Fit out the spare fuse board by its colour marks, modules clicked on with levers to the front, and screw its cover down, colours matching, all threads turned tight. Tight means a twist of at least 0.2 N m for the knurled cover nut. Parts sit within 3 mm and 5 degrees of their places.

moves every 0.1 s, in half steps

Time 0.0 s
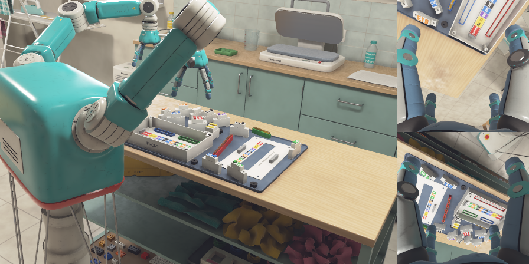C524 R506605567500600500438500578126t500427623i572500623m500572623r428500623e507543495 L464613670500600499562500421126t500573623i573500623m500427623r427500623e392570664

R498498499 L498496499
R498492499e510504498 L498490499e502508505
R498478499e524504497 L499478497e507516513
R498464499e533500497 L499468497e510514516
R498464499e534502500 L498464499e510508512
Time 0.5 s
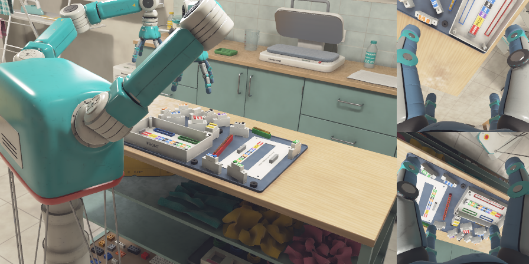C524 R506600567500600500438500578126t500427623i572500623m500572623r428500623e512543495 L463608670500600499562499421126t500573623i573500623m500427623r427500623e393572667

R498476499e533512501 L498476499e511512510
Re528522503 Le508518506
hold
hold
hold
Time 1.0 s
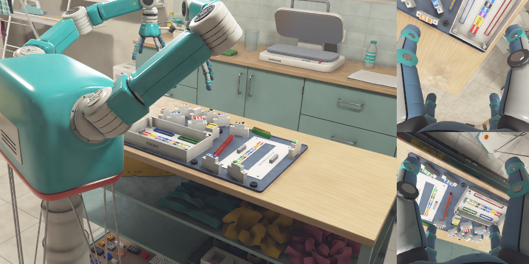C524 R506599567500600500438500578126t500427623i572500623m500572623r428500623e517546495 L463606670500600499562499421126t500573623i573500623m500427623r427500623e395575668

hold
B500500498
B499500488
B497500473
R498496495 L500496496 B495500457
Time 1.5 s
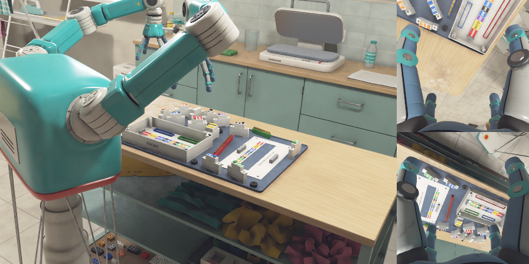C524 R507598562500600500442500581126t500427623i572500623m500572623r428500623e515546492 L469606667500600499558499418126t500573623i573500623m500427623r427500623e398575668

B494498446
B494496437
L502498501 B493495430
R501498498 B493493426
B493491427
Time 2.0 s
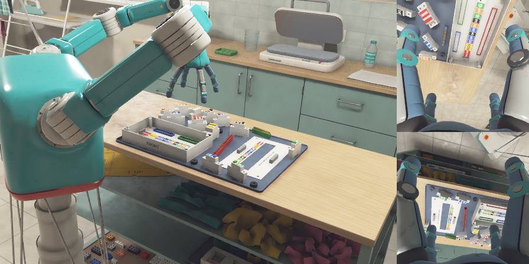C524 R506598538500600500462500592126t500427623i572500623m500572623r428500623e498546469 L493606649500600499538499407126t500573623i573500623m500427623r427500623e424575667

B494488432
B496486438
B498484450
B499483469
B501481485
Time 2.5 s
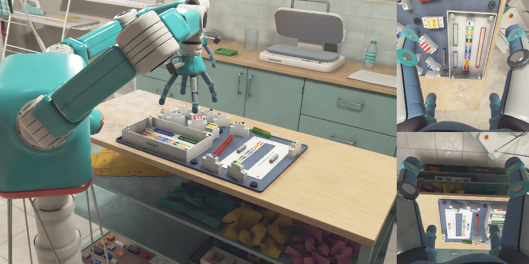C524 R503599523500600500477500597126t500427623i572500623m500572623r428500623e482546454 L508606634500600499523500403126t500573623i573500623m500427623r427500623e444575662

R496496503 L494498503 B502480487
B502479481
L498496499 B503479468
B505478455
B506476450
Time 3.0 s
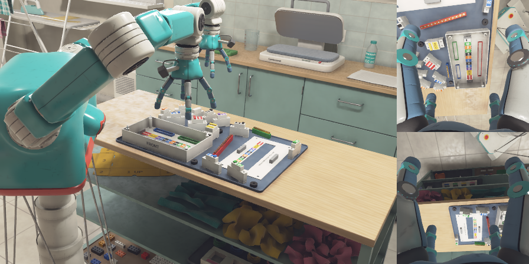C524 R501598511500600500489500599126t500427623i572500623m500572623r428500623e472546446 L520606622500600499510499401126t500573623i573500623m500427623r427500623e462575657

L504500497 B506475447
R497498501 B506472448
B506469452
B506467455
B505465459
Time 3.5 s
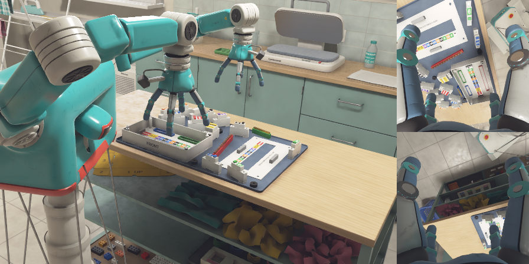C524 R495598486500600500519500598126t500427623i572500623m500572623r428500623e450546433 L546606586499600499481499402126t500573623i573500623m500427623r427500623e496575639

B504463468
B503460481
B501458494
L498498504 B499457507
hold
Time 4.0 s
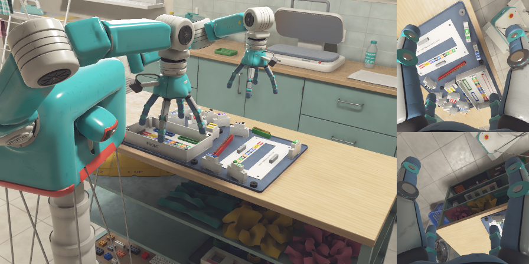C524 R494599479500600500527500596126t500427623i572500623m500572623r428500623e441546429 L552606575499600500473500404126t500573623i573500623m500427623r427500623e510575629

hold
R497496501
hold
hold
hold
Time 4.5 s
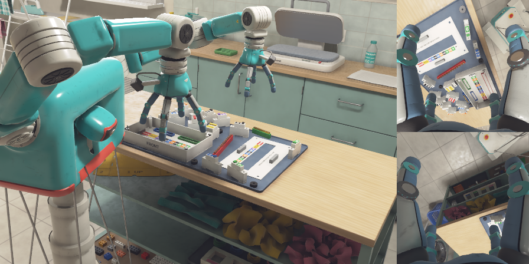C524 R494598480500600500526500597126t500427623i572500623m500572623r428500623e443546429 L551606576499600499474499404126t500573623i573500623m500427623r427500623e509575630

hold
L506496528501498498500t500498500i498500500m500502500r502500500e488486519 B500500500
L516496560503494495500t500490500i490500500m500510500r510500500e481484537
L526498593504492493500t500488500i488500500m500512500r512500500e476494551
R494496499 L531500602506492492500t500489500i489500500m500511500r511500500
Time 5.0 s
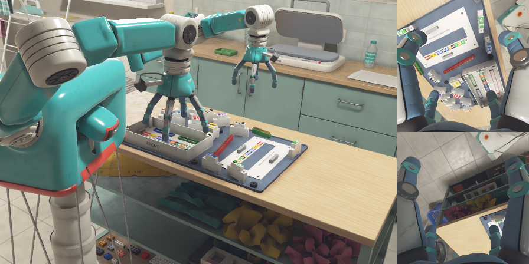C524 R495599480500600500526500597126t500427623i572500623m500572623r428500623e444546429 L557607591503600502478503402112t500563623i562500624m500438624r438500624e506573637

L530504608506492489500t500492500i489500500m500511500r511500500
L530518612506490489500t500494500i489500500m500511500r511500500
L531540609506490492500t500495500i489500500m500511500r511500500
R502500501 L530556599505492494500t500495500i489500500m500511500r511500500
R500498500 L526568593505492494500t500494500i489500500m500511500r511500500
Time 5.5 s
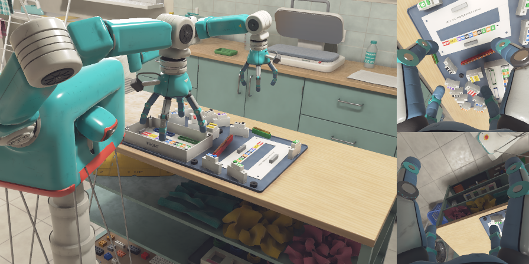C524 R494598480500600500526500597126t500427623i572500623m500572623r428500623e443546429 L565617620510599508487509401087t500553624i547500623m500453624r453500623e499577651

L523574591504492493500t500493500i489500500m500511500r511500500
L523576586504492493500t500492500i488500500m500512500r512500500
L525576583505492494500t500491500i488500500m500512500r512500500
L526578581506494492500t500491500i488500500m500512500r512500500
L524578584506494492500t500489500i494500500m500506500r506500500
